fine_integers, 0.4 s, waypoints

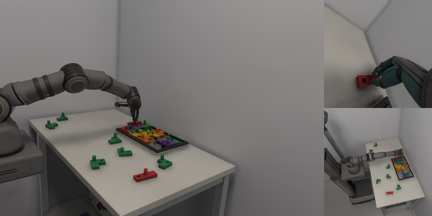R 686 94 31, 15 14 -98, 72 66 20, 6, tips 12 31 105, 21 49 105, 5 50 105. Base. Camera -58 -972 435, 64 73 -25, 76 -64 7
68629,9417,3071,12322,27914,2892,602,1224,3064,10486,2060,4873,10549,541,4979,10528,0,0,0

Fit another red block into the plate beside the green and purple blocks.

68785,7352,9189,13779,27165,2771,0,1321,3844,10266,1966,4486,10417,532,4672,10400,0,2,1
